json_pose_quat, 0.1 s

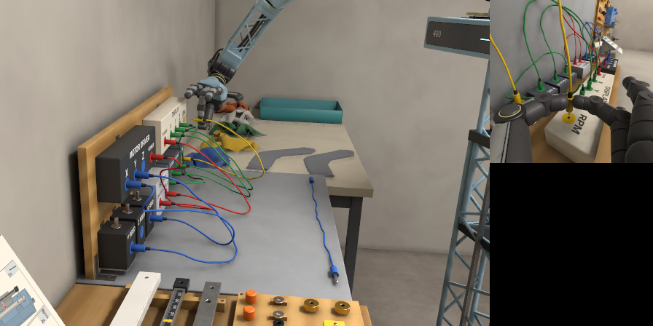R 730 -384 182, 34 82 -46, 11 45 89, 4, tips 0 -17 157, 30 94 176, 0 11 160, -30 94 176. Base. Camera 880 1143 529, -18 -94 -30, -98 18 4
{"arm": {"position": [0.730, -0.384, 0.182], "rotation": [0.120, 0.140, 0.843, 0.506], "gripper": 0.004, "thumb": [0.000, -0.017, 0.157], "index": [0.030, 0.094, 0.176], "middle": [0.000, 0.011, 0.160], "ring": [-0.030, 0.094, 0.176]}, "base": [0.000, 0.000, 0.000]}

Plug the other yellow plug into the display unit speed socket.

{"arm": {"position": [0.741, -0.384, 0.181], "rotation": [0.120, 0.137, 0.842, 0.508], "gripper": 0.000, "thumb": [0.000, -0.006, 0.151], "middle": [0.000, -0.009, 0.147], "ring": [-0.030, 0.094, 0.177]}}
